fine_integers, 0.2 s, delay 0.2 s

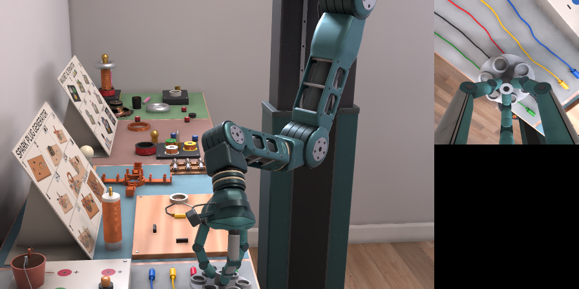R 401 -341 884, 11 -12 -99, -99 -10 -10, 18, tips 0 -18 152, 15 8 152, -14 8 151. Base. Camera 1396 -551 1470, -93 19 -31, 19 98 1
40108,-34116,88446,23053,-21046,2528,1766,0,-1769,15172,1472,850,15150,-1447,835,15128,0,0,0

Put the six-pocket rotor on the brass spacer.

41371,-33037,93054,22878,-20110,6763,233,0,227,14072,-924,-548,13451,952,-564,13530,-3,0,3
